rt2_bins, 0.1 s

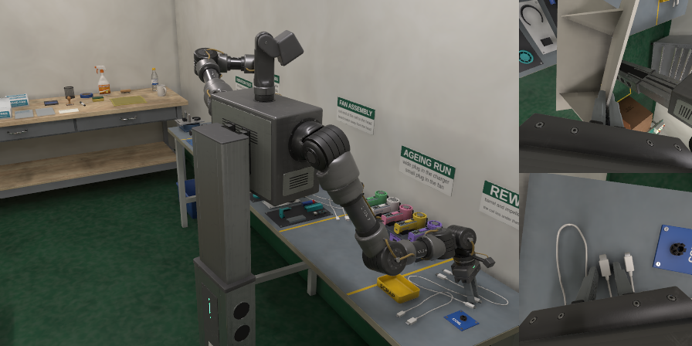R 532 -504 815, 8 -33 -94, -97 -24 0, 28. L 333 416 1198, -31 -39 -87, -54 -67 50, 3. Base. Camera -773 -1149 1782, 53 76 -38, 82 -57 -1

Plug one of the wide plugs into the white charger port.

0 128 128 128 128 128 128 255 128 128 128 128 128 128 254 128 128 128
